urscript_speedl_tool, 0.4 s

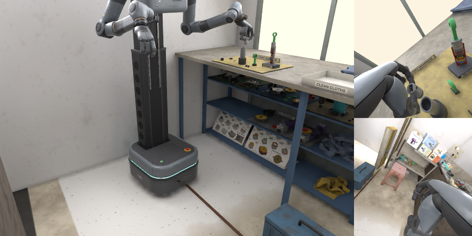R -131 225 1225, 0 100 1, 31 1 -95, 22, tips 17 19 107, 26 73 109, 6 44 75, -13 40 66. L 447 237 1787, 1 100 1, -82 2 -57, 10, tips 17 -28 108, 25 -62 109, 6 -45 65, -13 -42 58. Base. Camera 1242, -1 40 92, 100 2 0

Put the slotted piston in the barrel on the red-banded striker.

speedl(in_tool([0.000, 0.000, 0.000, 0.00, 0.00, 0.00]), a=5) # right
rq_move(195) # right
set_thumb([0.000, 0.000, 0.000]) # right
set_index([0.000, 0.000, 0.000]) # right
set_middle([0.000, 0.000, 0.000]) # right
set_ring([0.000, 0.000, 0.000]) # right
speedl(in_tool([-0.003, 0.053, 0.024, -0.01, 0.01, -0.36]), a=5) # left
rq_move(255) # left
set_thumb([0.000, 0.000, 0.000]) # left
set_index([0.000, 0.000, 0.000]) # left
set_middle([0.000, 0.000, 0.000]) # left
set_ring([0.000, 0.000, 0.000]) # left
set_base([0.000, 0.000, 0.000])
